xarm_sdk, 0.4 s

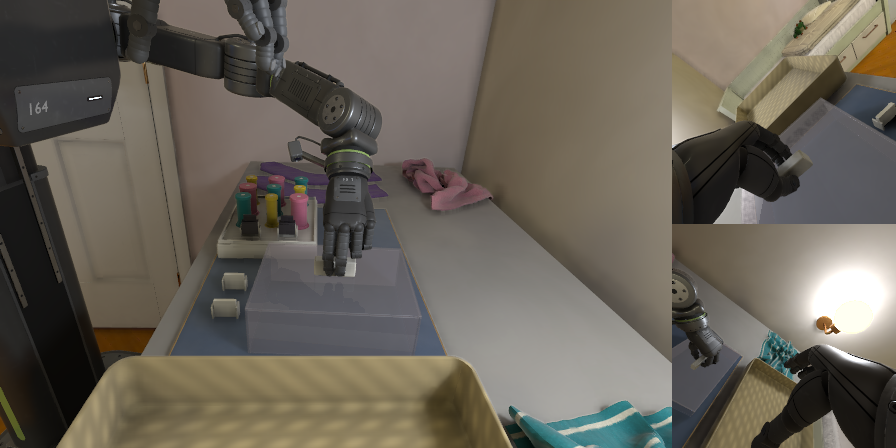R 502 -299 1134, 0 0 -100, 100 0 0, 81, tips 13 -10 103, 18 89 104, 3 90 105, -11 90 102, -24 88 86. L 585 -143 878, 1 -3 -100, -12 99 -3, 14, tips 13 -26 104, 20 -52 105, 6 -52 105, -8 -34 55, -18 -33 50. Base. Camera 630 -569 1143, -10 90 -43, 99 13 5
right.set_servo_cartesian([502.3, -298.6, 1134.0, -179.9, -0.1, 90.0])
right.set_gripper_position(850)
right.move_thumb(12.5, -10.3, 103.3)
right.move_index(17.7, 89.0, 104.3)
right.move_middle(3.3, 89.6, 105.3)
right.move_ring(-10.5, 89.9, 102.2)
right.move_little(-23.7, 87.8, 85.8)
left.set_servo_cartesian([585.2, -142.8, 877.6, -178.0, 0.3, -173.0])
left.set_gripper_position(143)
left.move_thumb(12.5, -25.6, 104.3)
left.move_index(19.9, -51.9, 105.2)
left.move_middle(5.5, -51.6, 105.1)
left.move_ring(-8.0, -34.1, 55.2)
left.move_little(-17.7, -32.5, 50.0)
base.move(0.0, 0.0, 0.0)

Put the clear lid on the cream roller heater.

right.set_servo_cartesian([502.3, -298.3, 1134.0, -179.9, -0.1, 90.0])
left.set_servo_cartesian([585.8, -142.3, 877.5, -178.0, 0.3, -173.0])
left.set_gripper_position(0)
left.move_thumb(14.0, -40.2, 99.9)
left.move_index(19.0, -45.0, 103.4)
left.move_middle(5.2, -44.6, 102.3)
left.move_ring(-8.0, -34.1, 52.2)
left.move_little(-17.7, -32.5, 48.0)
